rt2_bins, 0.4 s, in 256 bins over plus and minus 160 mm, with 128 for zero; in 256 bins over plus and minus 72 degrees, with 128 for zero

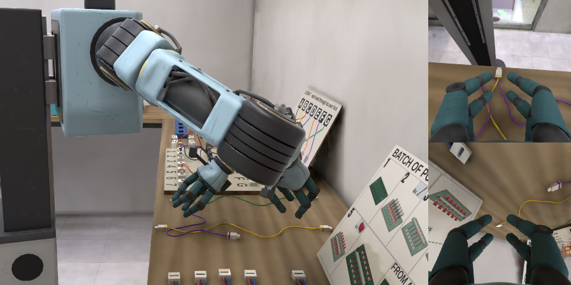R 440 -144 124, 40 30 -87, -54 84 4, 23, tips 19 -20 131, 19 19 131, -19 19 131, -19 -19 131. L 251 69 66, -69 15 -71, 21 98 0, 23, tips 19 20 131, 19 -20 131, -19 -19 131, -19 20 131. Base. Camera -96 -1044 509, 35 91 -24, 94 -35 3

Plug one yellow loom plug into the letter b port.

0 128 128 128 128 128 128 202 128 128 128 128 128 128 128 128 128 128 128 128 99 133 106 133 152 127 203 128 128 128 128 128 128 128 128 128 128 128 128 128 128 128
